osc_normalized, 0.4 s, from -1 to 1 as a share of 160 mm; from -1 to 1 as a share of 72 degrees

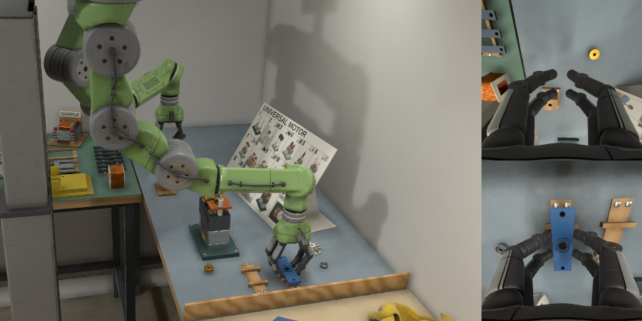R 516 -230 824, 0 0 -100, -100 -1 0, 31, tips 18 -22 148, 18 25 147, -18 25 147, -18 -23 147. L 318 410 910, 0 0 -100, 100 1 0, 14, tips 18 15 147, 18 -15 146, -18 -15 147, -18 15 147. Base. Camera -24 -1394 1703, 29 86 -42, 96 -29 7

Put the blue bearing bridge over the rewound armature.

[0.000, 0.000, 0.000, 0.000, 0.000, 0.000, 0.79, 0.000, 0.110, -0.041, 0.000, -0.153, -0.058, 0.000, -0.154, -0.058, 0.000, 0.147, -0.061, 0.000, 0.000, 0.000, 0.000, 0.000, 0.000, 0.77, 0.000, 0.000, 0.000, 0.000, 0.000, 0.000, 0.000, 0.000, 0.000, 0.000, 0.000, 0.000, 0.000, 0.000, 0.000]
